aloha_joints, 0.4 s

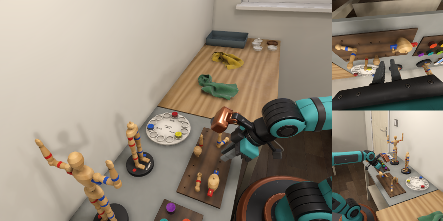R joints -22 -37 139 -7 46 12, 386 108 125, 53 12 -84, -23 97 -1, 16. Camera 324 562 679, 41 -66 -63, -88 -48 -7
[-0.376, -0.651, 2.429, -0.120, 0.796, 0.201, 0.14]

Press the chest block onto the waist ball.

[-0.552, -0.610, 2.469, -0.188, 0.632, 0.291, 0.14]
